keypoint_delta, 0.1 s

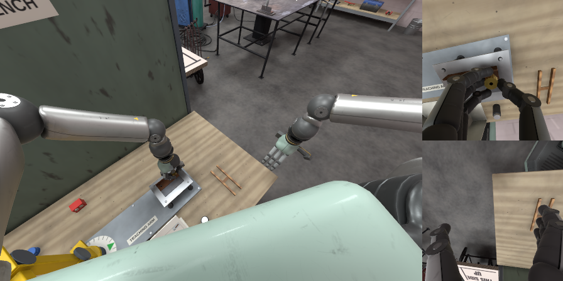R 312 619 354, 3 99 17, -70 14 -70, 126, tips 0 -86 138, 23 85 140, 0 85 140, -23 84 140. L -178 694 287, 0 100 -1, 88 0 47, 18, tips 0 16 144, 23 -8 144, 0 -20 147, -23 -8 144. Base. Camera 834, 0 83 56, 100 0 0

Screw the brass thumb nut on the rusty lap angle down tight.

R500500500t500500500i500500500m500500500r500501500 L499500499491500483512500519t500488495i500499501m500514495r500499501 B500500500
